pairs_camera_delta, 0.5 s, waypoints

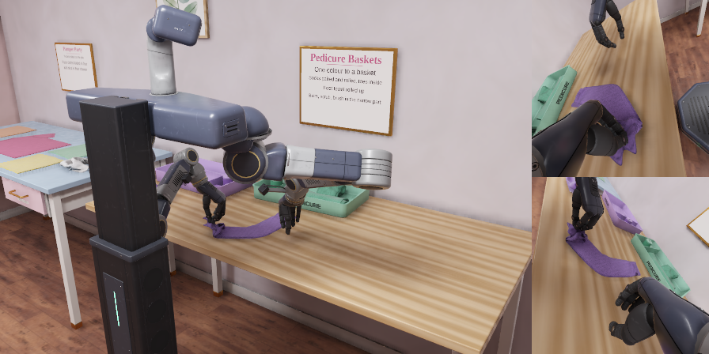R 67 164 1570, 2 95 32, -16 -32 94, 28, tips 15 25 125, 21 68 125, 4 69 125, -13 69 121, -28 71 109. L -191 153 1719, -12 95 30, -99 -14 3, 0, tips 15 -42 124, 17 -51 126, 4 -52 126, -13 -47 122, -28 -49 109. Base. Camera 751, -2 -95 -32

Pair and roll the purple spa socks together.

R: position x=+0 y=-1 z=+0 rotation rx=-0.1 ry=+0.3 rz=+0.1 grip=+1 thumb thumb_x=+0 thumb_y=+0 thumb_z=+0 index index_x=+0 index_y=+0 index_z=+0 middle middle_x=+0 middle_y=+0 middle_z=+0 little little_x=+0 little_y=+0 little_z=+0 | L: position x=+4 y=-4 z=-1 rotation rx=+0.1 ry=-0.2 rz=+1.6 thumb thumb_x=+3 thumb_y=-24 thumb_z=-11 index index_x=+2 index_y=+15 index_z=-6 middle middle_x=+1 middle_y=+7 middle_z=-3 ring ring_x=+0 ring_y=-1 ring_z=+0 little little_x=+0 little_y=-1 little_z=+0 | base forward=+0 left=+0 turn_left=+0.0
